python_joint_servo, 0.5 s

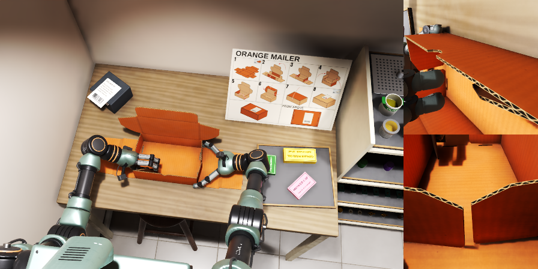R joints 38 8 23 73 -85 -31, 555 -114 24, 3 91 -40, 100 -1 3, 126, tips 0 -86 138, 12 83 140, -12 81 141. L joints 16 -2 75 50 -91 -89, 504 41 61, -1 -79 -62, 0 62 -79, 45, tips 0 32 129, 12 -30 130, -12 -30 130. Torso joints 780. Base. Camera 41 -193 1398, 42 5 -91, 12 -99 0
right.servo_j([0.662, 0.145, 0.398, 1.279, -1.475, -0.543])
right.gripper.move(0.126)
right.move_thumb(0.000, -0.086, 0.138)
right.move_index(0.012, 0.083, 0.140)
right.move_middle(-0.012, 0.081, 0.141)
left.servo_j([0.280, -0.029, 1.314, 0.877, -1.585, -1.550])
left.gripper.move(0.045)
left.move_thumb(0.000, 0.032, 0.129)
left.move_index(0.012, -0.030, 0.130)
left.move_middle(-0.012, -0.030, 0.130)
torso.move(0.780)
base.move(0.000, 0.000, 0.000)

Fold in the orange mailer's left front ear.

right.servo_j([0.670, 0.144, 0.370, 1.276, -1.471, -0.563])
right.move_thumb(0.000, -0.072, 0.144)
right.move_index(0.012, 0.074, 0.145)
right.move_middle(-0.012, 0.068, 0.146)
left.servo_j([0.324, 0.009, 1.423, 0.748, -1.681, -1.402])
left.gripper.move(0.044)
left.move_thumb(0.000, 0.030, 0.130)
left.move_index(0.012, -0.031, 0.130)
left.move_middle(-0.012, -0.031, 0.130)
